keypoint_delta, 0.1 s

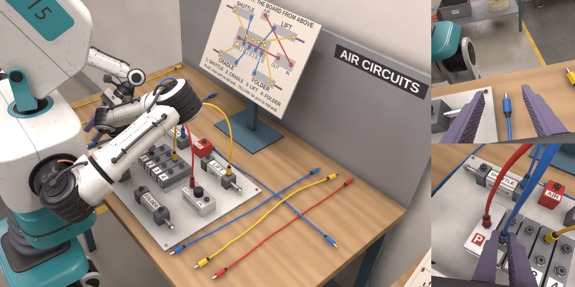R -217 911 1080, 31 80 51, 86 0 -52, 14. L -439 952 1200, -64 63 -45, -57 0 82, 62. Base. Camera 1000, 0 64 77, 100 0 0

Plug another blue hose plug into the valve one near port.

R501510501511501491487501506 L500500500
